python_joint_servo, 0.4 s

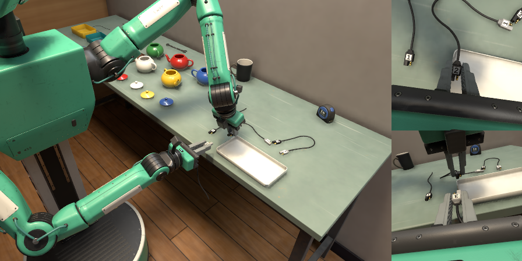R joints 39 -10 -76 84 -133 18 -11, 404 410 60, 9 99 -9, 100 -9 0, 16. L joints -25 125 -7 122 83 -60 -43, 420 538 65, -2 38 -92, 100 3 0, 16. Torso joints 609. Camera 956 -152 759, -57 53 -63, 68 73 0
right.servo_j([0.681, -0.182, -1.326, 1.470, -2.323, 0.309, -0.188])
right.gripper.move(0.016)
left.servo_j([-0.433, 2.184, -0.125, 2.125, 1.445, -1.042, -0.753])
left.gripper.move(0.016)
torso.move(0.609)

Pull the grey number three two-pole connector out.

right.servo_j([0.681, -0.181, -1.328, 1.469, -2.321, 0.306, -0.189])
right.gripper.move(0.000)
left.servo_j([-0.442, 2.129, -0.180, 1.908, 1.533, -1.048, -0.839])
left.gripper.move(0.000)
torso.move(0.610)
